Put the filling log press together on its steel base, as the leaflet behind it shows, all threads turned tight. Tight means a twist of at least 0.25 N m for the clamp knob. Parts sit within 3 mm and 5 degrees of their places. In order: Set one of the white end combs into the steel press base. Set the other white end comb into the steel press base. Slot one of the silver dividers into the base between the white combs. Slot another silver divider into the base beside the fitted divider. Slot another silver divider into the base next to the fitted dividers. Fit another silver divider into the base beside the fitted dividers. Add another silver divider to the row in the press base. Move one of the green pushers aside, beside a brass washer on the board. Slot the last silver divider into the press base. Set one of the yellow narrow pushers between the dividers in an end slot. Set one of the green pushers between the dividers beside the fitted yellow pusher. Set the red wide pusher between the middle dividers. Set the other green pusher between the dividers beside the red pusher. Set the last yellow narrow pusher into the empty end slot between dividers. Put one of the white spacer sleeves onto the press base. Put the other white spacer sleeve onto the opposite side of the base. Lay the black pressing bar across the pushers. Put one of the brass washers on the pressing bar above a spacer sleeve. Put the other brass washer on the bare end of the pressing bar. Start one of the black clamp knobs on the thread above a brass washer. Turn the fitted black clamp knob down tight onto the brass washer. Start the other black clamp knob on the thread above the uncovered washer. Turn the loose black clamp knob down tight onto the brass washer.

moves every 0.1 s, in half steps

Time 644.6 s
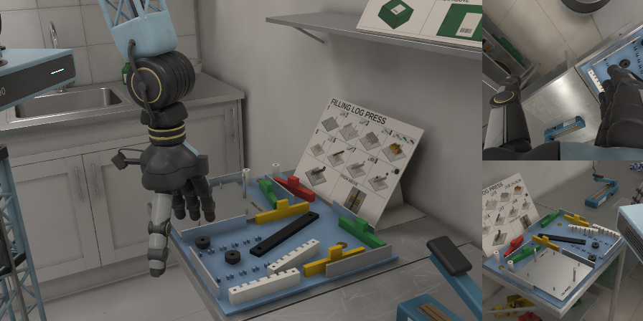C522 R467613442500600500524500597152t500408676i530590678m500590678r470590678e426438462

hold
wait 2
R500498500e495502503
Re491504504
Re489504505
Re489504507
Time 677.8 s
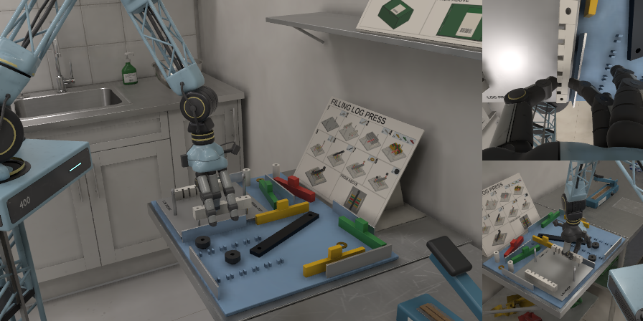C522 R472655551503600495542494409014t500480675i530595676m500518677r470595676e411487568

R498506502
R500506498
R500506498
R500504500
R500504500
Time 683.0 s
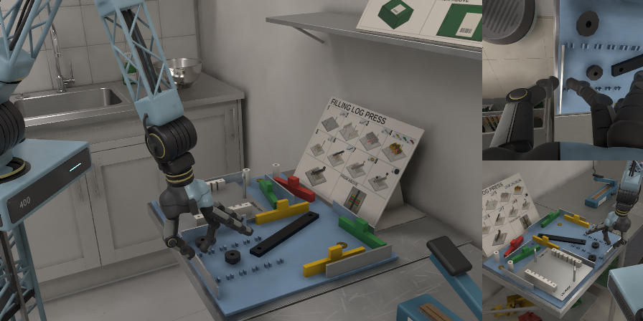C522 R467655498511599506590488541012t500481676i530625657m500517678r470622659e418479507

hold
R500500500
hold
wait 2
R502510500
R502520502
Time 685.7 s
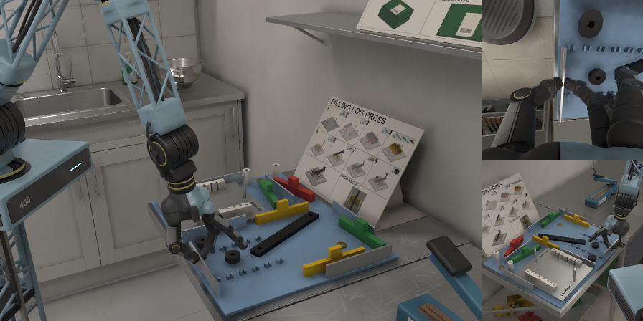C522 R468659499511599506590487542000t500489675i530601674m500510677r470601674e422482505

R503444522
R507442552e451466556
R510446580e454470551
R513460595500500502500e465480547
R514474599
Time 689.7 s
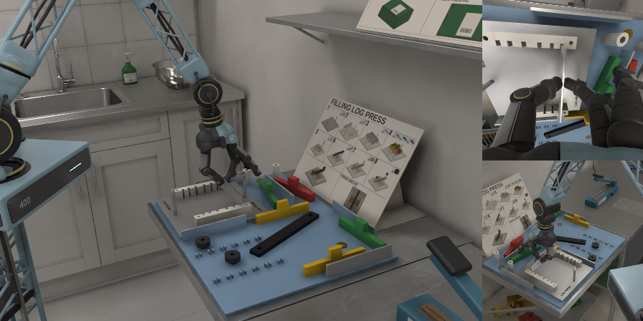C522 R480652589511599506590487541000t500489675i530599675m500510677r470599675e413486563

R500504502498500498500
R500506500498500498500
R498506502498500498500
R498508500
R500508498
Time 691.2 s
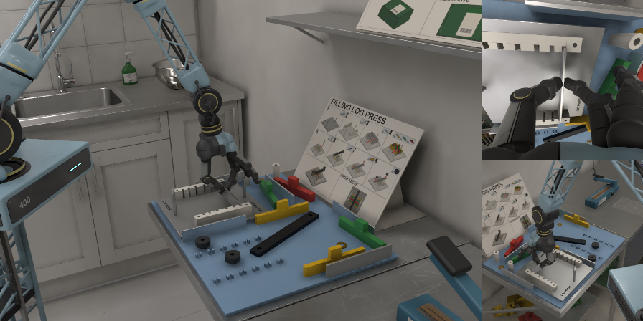C522 R480659589512599505590487542000t500489675i530598675m500510677r470598675e416490567

R500500498
hold
Rt500516493i500501500m500474486r500501500
R498502500t500501499m500497499
Rt500499500i500502500m500501500r500502500
Ri500501500
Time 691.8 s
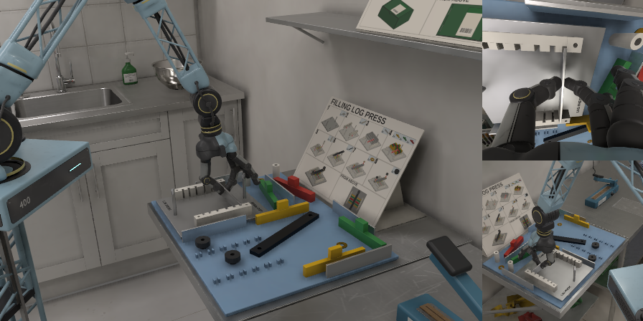C522 R480659589512599505590487542000t500487675i530596676m500511678r470596676e417491567

Rt500499500
Rm500500499
Rt500496499m500503499
hold
hold
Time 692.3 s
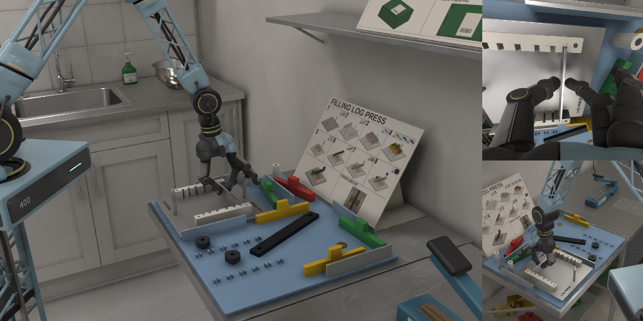C522 R480659589512599505590487542008t500484674i530597676m500515677r470597676e417491567

Rt500498501i500510494m500502501r500510494
Ri500517490r500516491
Rt500499501i500521486r500520487
R500494500i500517488r500516489
R500486500t500499500i500511492r500511491
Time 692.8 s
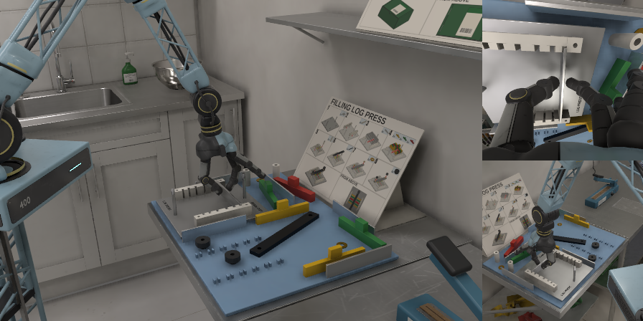C522 R480659589512599505590487542011t500482675i530620661m500516678r470620661e416490567

R502472500i500506495r500507494
R504456499i500503498
R516440498i500501499r500503497
R534430497i500504496r500505496
R557432498
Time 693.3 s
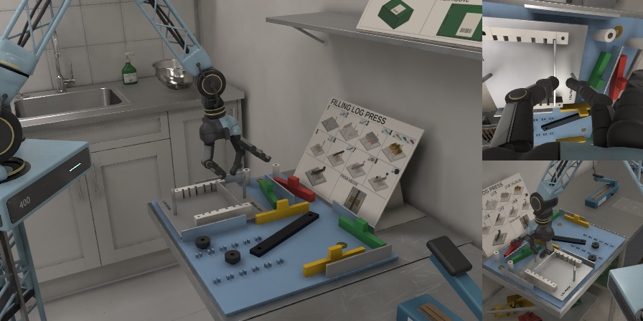C522 R485644589512599505590487542012t500481675i530622659m500516678r470621660e410485564

R575448498500498502500
R587468495i500503498e530518497
R595484493
R596496497
R595506495500500500500
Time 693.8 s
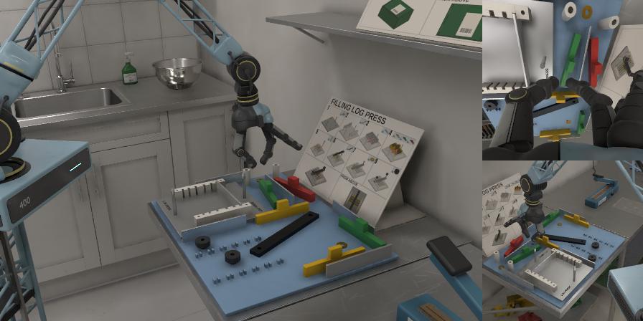C522 R507638588511599505590488543012t500481675i530624657m500516678r470623659e418489562

R591522496
R585538497
R569552497
R546556496
R524550497502498498500
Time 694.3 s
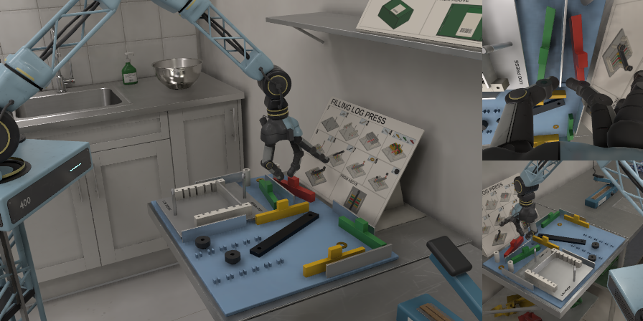C522 R527650587510599505590489543012t500481675i530625657m500516678r470623659e434504564

R510538500
R502528500
R500516500
R498508498
hold
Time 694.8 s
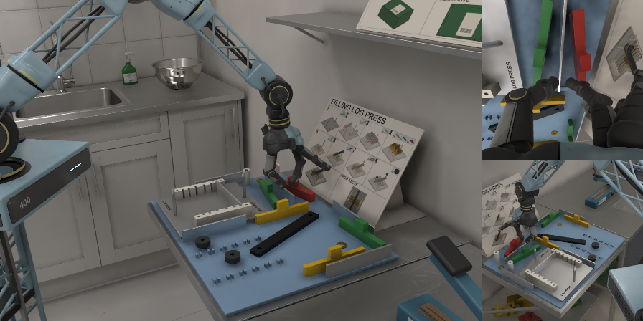C522 R528656587511599505589488543012t500481675i530625657m500516678r470623659e438508564

hold
hold
R500500500
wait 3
R500510498500502502500
R500518498500504502500
R500522498500504502500
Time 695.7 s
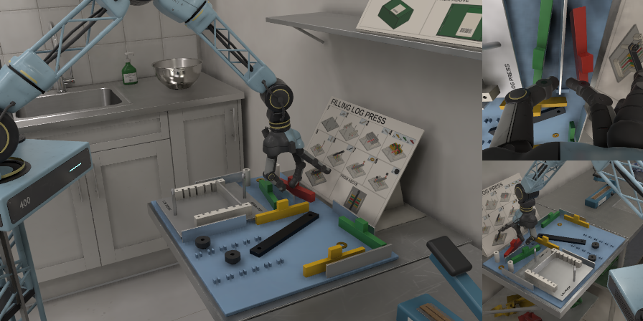C522 R528658587510599505590489541012t500481675i530625657m500516678r470623659e439509564

R498518498500504500500
R500516498
R500514500t500501500m500499500e504508507
R500510500t500504500m500495500e502506508
R498506500
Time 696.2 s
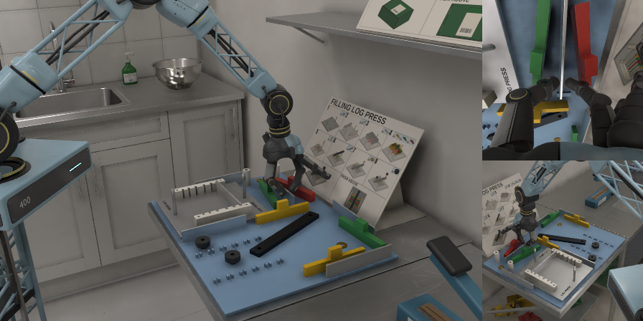C522 R528662587510599505591489540007t500483675i530625657m500514678r470623659e440512565

R500504498t500504500m500495500
Rt500504500m500495500
Rt500504500m500495500
R500500500t500505498i500499501m500491496r500501499
Rt500516492i500494505m500474485r500498502
Rt500526485i500493506m500460473r500494505
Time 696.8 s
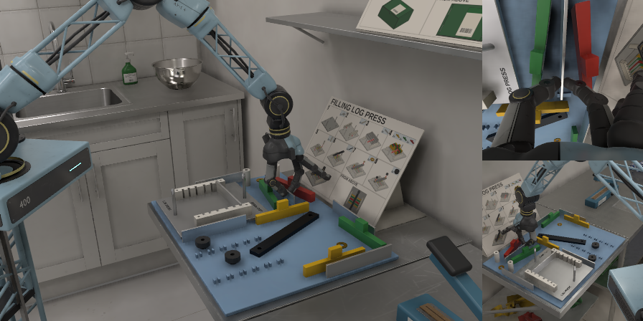C522 R528663587510599505591489540000t500487675i530623658m500509678r470622659e441512566

Rt500528483i500492506m500458470r500492507
Rt500528484i500492506m500457471r500491507
Ri500492506r500492506
Ri500492505r500495504
R498498500i500492505
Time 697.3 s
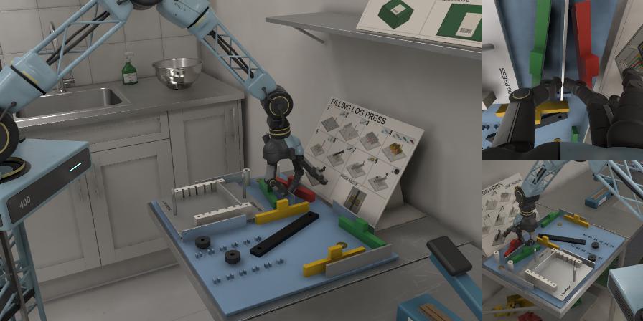C522 R528663587510599505591489540000t500488674i530612667m500509677r470610669e441512566

R498488500i500492505r500499501
R500476500i500492505
R498460498i500492504
R493444497502500502500
R482424492i500495502
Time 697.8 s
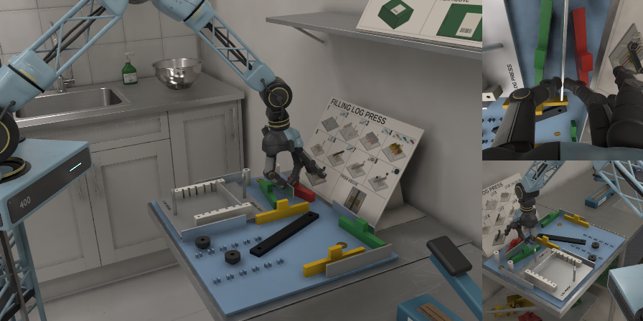C522 R527655587510599505591489540000t500488674i530598675m500509677r470607671e437507564

R466416485502500502500
R446422479502500502500
R430436473502500502500
R420456464502500502500
R412472462503500503500e444446469
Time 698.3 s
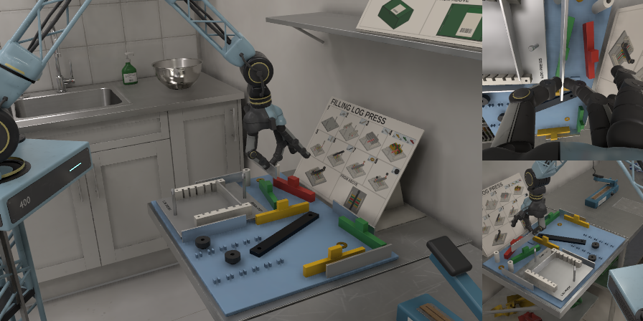C522 R512637580510599508591487540000t500488674i530596676m500509677r470607671e422489556

R407488461503500503500
R408498463503500503500
R412516462
R421532466
R444548478501498504500
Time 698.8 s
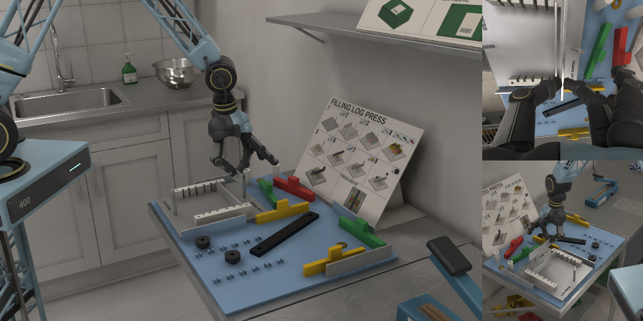C522 R489639571509599510591488540000t500488674i530596676m500509677r470607671e412480548

R468552487
R488546492502500502500
R495534497
R498520498
R500510500
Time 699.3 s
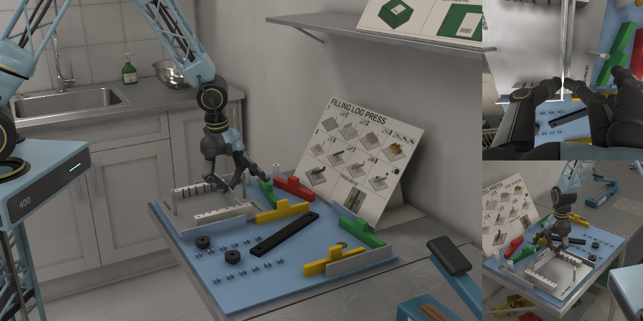C522 R484649569508599511591488540000t500488674i530596676m500509677r470607671e418483547

R500504500
hold
hold
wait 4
R500500500
R498504500502500498500
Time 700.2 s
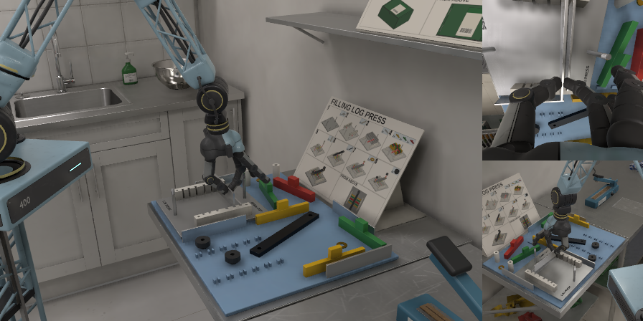C522 R484650569508599511591488540000t500488674i530596676m500509677r470607671e419483547

R498506500
R498506500
R500506500
R500506500
R500504498
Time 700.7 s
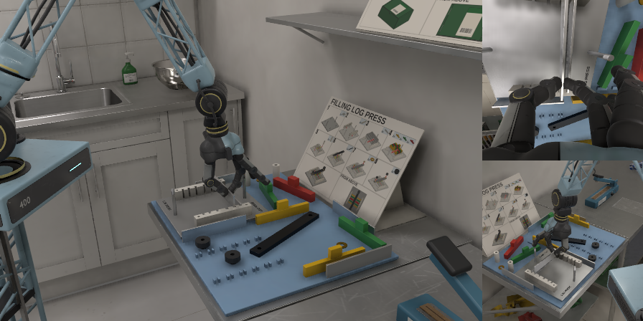C522 R484652569509599512591487540000t500488674i530596676m500509677r470607671e420484546

R500504498
R500504498500500498500
R500502500498500498500
R500500500496500499500
R500500502496500499500
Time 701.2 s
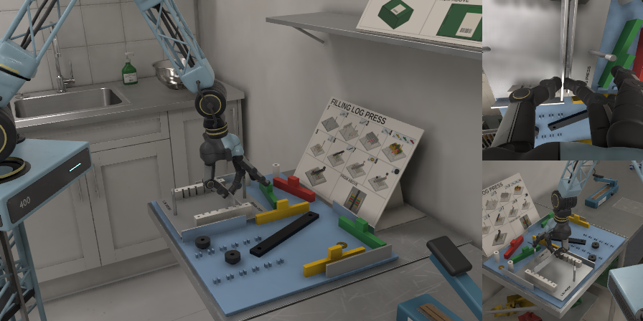C522 R484653569510599510591487540000t500488674i530596676m500509677r470607671e420485548

R498502500
R498504500498500498500
R498506500
R498506502
R500508500
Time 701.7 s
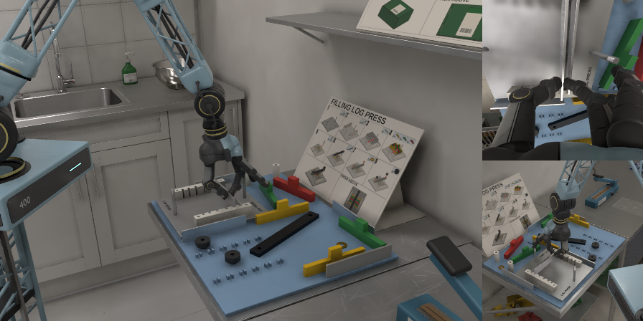C522 R484654569511599508590487541000t500488674i530596676m500509677r470607671e420485551

R500508500
R500508500
R500508500
R500506498
hold
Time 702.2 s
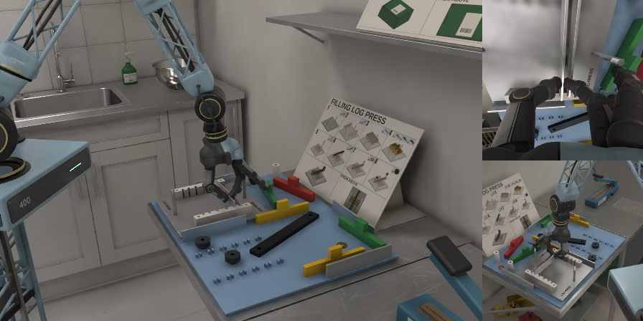C522 R484656569511599508590487541000t500488674i530596676m500509677r470607671e421487551

hold
hold
R500500500t500514494m500476488r500501500
R500502500t500499500m500499500
Rm500501500
Rr500500501
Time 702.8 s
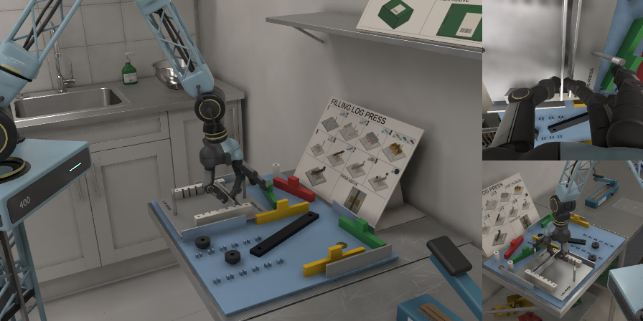C522 R484656569511599508590487541001t500485675i530596676m500510678r470607671e422487551

Rt500500499m500501500r500500501
Rm500501500r500499501
Rt500497499m500504500
Rm500505500
Rm500506501
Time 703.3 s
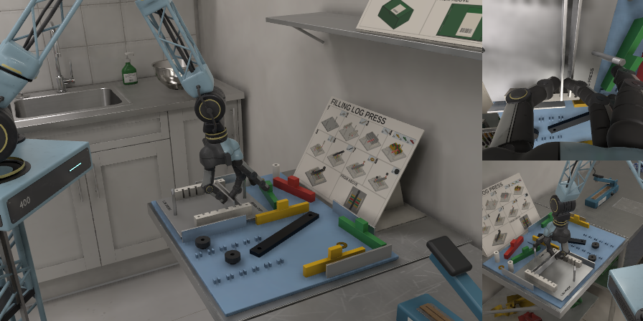C522 R484657569511599508590487541004t500483674i530596676m500511676r470606671e422487551

Rt500500501
R500496500t500502500m500506501
R500484500t500502500m500506502
R500472508500506500500
R497460523500520500500t500500501i500512494r500508495
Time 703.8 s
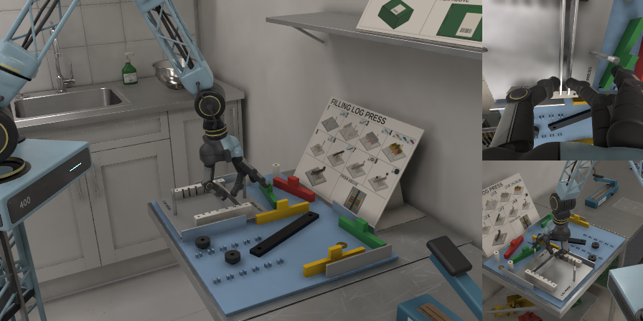C522 R484653570511599508591487539009t500484674i530596676m500517678r470606671e419485551

R495458542498534500500t500498501i500520489m500500501r500510493
R492468557498544500500i500520488m500499500e450494560
R494480563498548500500t500498501i500515489m500499500r500506495e461502556
R495488561498550500500i500510492r500505495e466508561
R495494559498550500500r500505496e465514571
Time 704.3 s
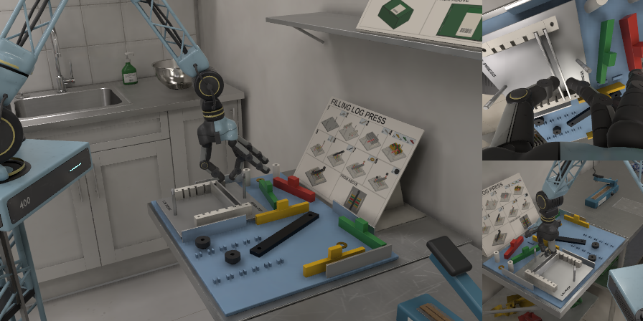C522 R482646583512599502599488501011t500482676i530621660m500516678r470615665e407484565

R493496561500552500500t500499500i500504497e462520576
R494498563500556500500r500506495e459526581
R494500563498560500500r500505496e459532583
R494504567498562500500i500502498r500505496
R493506571498562500500r500504496
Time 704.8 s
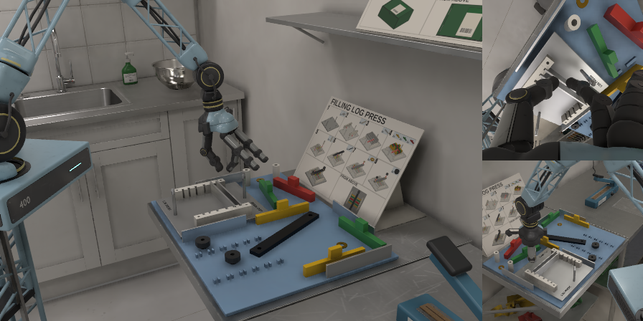C522 R481646600510599495586488450012t500481676i530623659m500516678r470622659e397492586

R494510573498562500500
R494514573500562500500r500503497
R494522565500552500500r500503497
R495528552500542500500
R498530535500530500500
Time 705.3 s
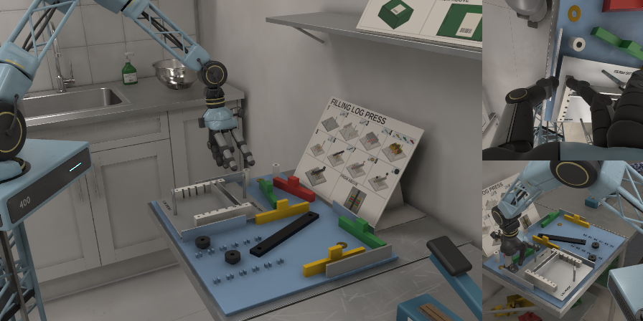C522 R479651617505599489550488414012t500481676i530623659m500516678r470621661e391505605

R499530521500520500500r500503497
R497522507500510500500
R498512502502506500500r500503497
Rr500503497
Rr500503497
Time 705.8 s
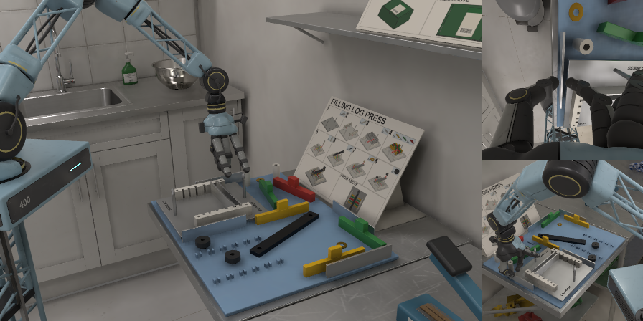C522 R479656620504599488540488409012t500481676i530623659m500516678r470619662e392510608

Rr500503497
Rr500503497
hold
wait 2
R502510498r500506495
R501520496
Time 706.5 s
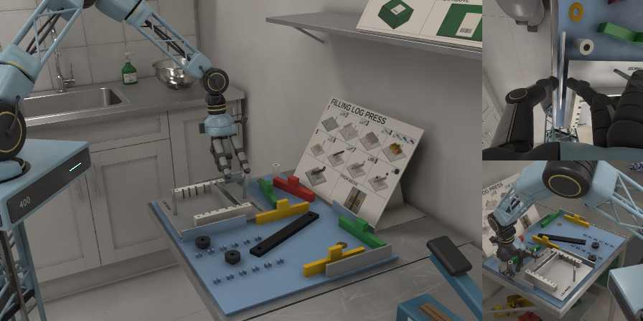C522 R479657620504599489541488409012t500481676i530623659m500516678r470617664e392510608

R501522496500498498500
R502518498502498498500r500505496e502510508
R502514498r500505496
R500514498t500502500i500502498m500498500r500506495
R500510498t500505500m500494500
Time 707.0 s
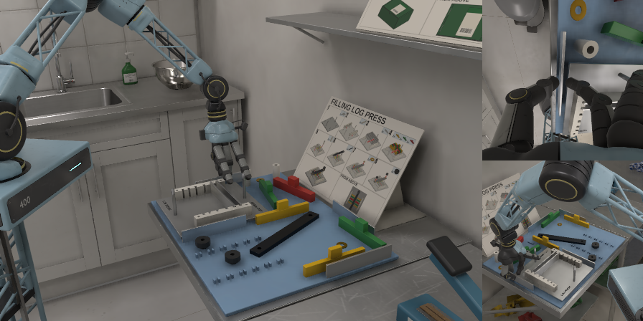C522 R479662620505599489542488410010t500482676i530623659m500515678r470623658e393513610

R500506500
R500504500t500505500m500494500
Rt500505500m500494499
Rt500505498i500502498m500490496r500501499
Rt500516492i500499501m500473485r500498502
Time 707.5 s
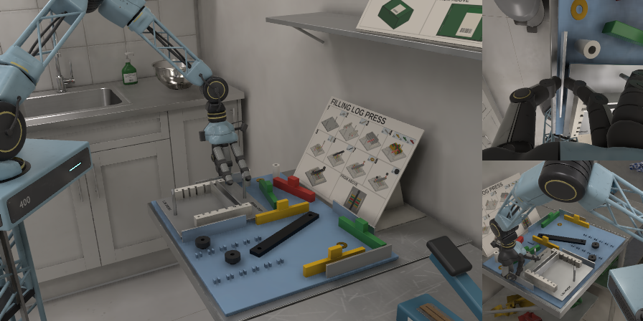C522 R479662620505599489541488410000t500487676i530622660m500510679r470623659e394513610

Rt500526485i500495504m500459473r500494505
Rt500528483i500492506m500456469r500491507
Rt500529484i500491507r500491507
Rt500528484i500492506r500494504
Ri500492505r500498502
